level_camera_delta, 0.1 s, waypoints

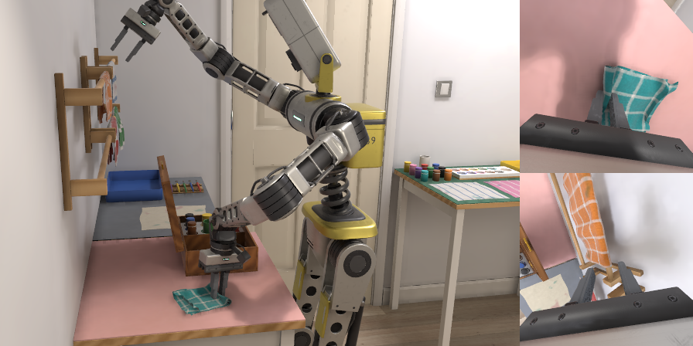R -411 89 1730, -58 79 -19, -77 -61 -16, 42. L -100 701 1396, -9 99 -5, -86 -10 -51, 13. Base. Camera 716, 0 25 97, 100 -2 0

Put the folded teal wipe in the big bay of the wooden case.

R500500500500500501500 L497500498500500500494 B501500500
